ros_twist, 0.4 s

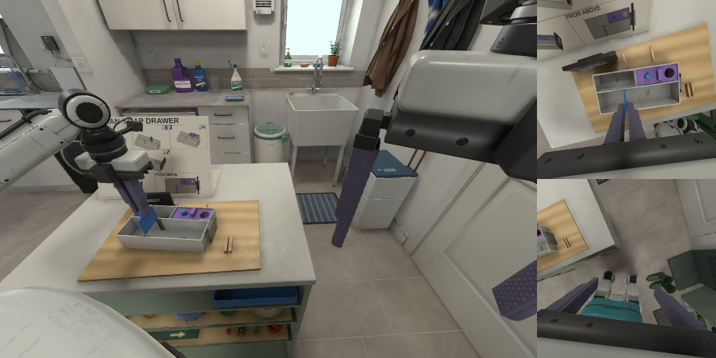R 303 -33 324, 0 0 -100, 0 -100 0, 128. L 300 501 133, 0 0 -100, 42 -91 0, 9. Base. Camera 147 42 497, 70 38 -60, 48 -88 0

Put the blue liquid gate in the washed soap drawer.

right_twist: {linear: {x: 0.000, y: 0.000, z: 0.000}, angular: {x: 0.00, y: 0.00, z: 0.00}}
right_gripper: {position: 0.128}
left_twist: {linear: {x: -0.002, y: -0.002, z: -0.041}, angular: {x: 0.00, y: 0.00, z: 0.00}}
left_gripper: {position: 0.000}
cmd_vel: {linear: {x: 0.000, y: 0.000}, angular: {z: 0.000}}
